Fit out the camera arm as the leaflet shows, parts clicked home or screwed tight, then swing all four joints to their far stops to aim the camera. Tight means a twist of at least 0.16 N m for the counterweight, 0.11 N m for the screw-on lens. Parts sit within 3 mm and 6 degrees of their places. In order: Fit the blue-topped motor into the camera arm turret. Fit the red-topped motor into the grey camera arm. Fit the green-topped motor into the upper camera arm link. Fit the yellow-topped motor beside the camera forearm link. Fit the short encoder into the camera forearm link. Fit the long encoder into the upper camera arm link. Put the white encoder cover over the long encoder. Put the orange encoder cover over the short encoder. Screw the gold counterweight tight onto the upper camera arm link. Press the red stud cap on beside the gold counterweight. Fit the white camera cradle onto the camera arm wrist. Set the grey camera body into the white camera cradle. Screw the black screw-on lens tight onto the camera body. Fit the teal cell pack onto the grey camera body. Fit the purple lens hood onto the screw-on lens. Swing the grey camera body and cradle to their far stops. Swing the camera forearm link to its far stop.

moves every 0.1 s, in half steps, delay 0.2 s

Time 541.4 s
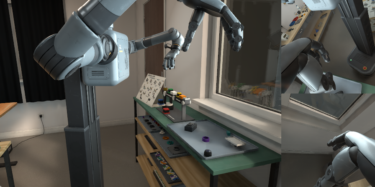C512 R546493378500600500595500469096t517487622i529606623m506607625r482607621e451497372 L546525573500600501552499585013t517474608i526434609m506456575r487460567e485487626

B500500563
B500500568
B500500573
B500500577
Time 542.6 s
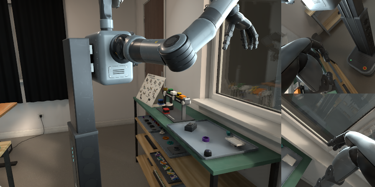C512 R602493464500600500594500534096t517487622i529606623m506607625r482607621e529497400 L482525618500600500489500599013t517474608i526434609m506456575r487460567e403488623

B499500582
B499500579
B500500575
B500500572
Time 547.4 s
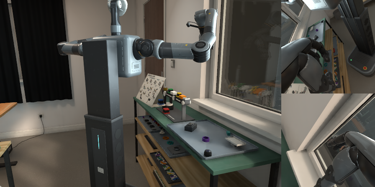C512 R612492594500600500567500574096t517487622i529606623m506607625r482607621e579497511 L434525675499600500444499583013t517474608i526434609m506456575r487460567e356487637

B502501414
B502501413
B502501412
B503501412
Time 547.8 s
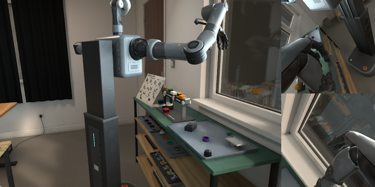C512 R616493555500600500584500555096t517487622i529606623m506607625r482607621e565498483 L465525678500600500466500594013t517474608i526434609m506456575r487460567e379487660

B503501411
B503501411
B502501410
B502501411
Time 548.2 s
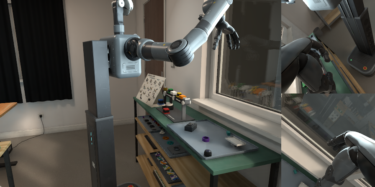C512 R611493514500600500595500532096t517487622i529606623m506607625r482607621e542498458 L496525672500600500491500600013t517474608i526434609m506456575r487460567e409487677

B502501413
B503501415
B503502416
B503502418
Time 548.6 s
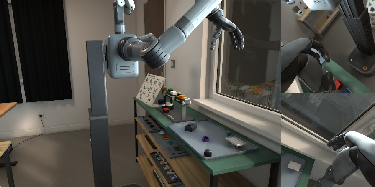C512 R595493476500600500600500506096t517487622i529606623m506607625r482607621e514498440 L524525659500600501517499599013t517474608i526434609m506456575r487460567e442487686

L501500502 B502502420
B502502423
B502502425
R498498501 B502502429
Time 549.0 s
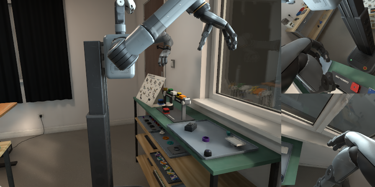C512 R572493447500600500598500482096t517487622i529606623m506607625r482607621e485498430 L547525640500600501540500592013t517474608i526434609m506456575r487460567e473486686

B502502432
B502502437
R501500502 B502502440
L498500501 B501502444
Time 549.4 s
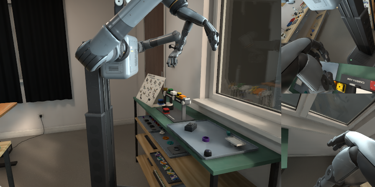C512 R547492426500600500593500462096t517487622i529606623m506607625r482607621e458497428 L563525620500600501558499581013t517474608i526434609m506456575r487460567e501486680

B501502449
B501502454
B501502459
B501502463
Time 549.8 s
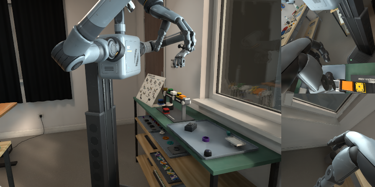C512 R525493413500600500585500448096t517487622i529606623m506607625r482607621e436497430 L572525603500600501571499571013t517474608i526434609m506456575r487460567e521487671

R503500500 L501500502 B501502469
R503500500 B501502474
B501502478
L498500501 B500502483
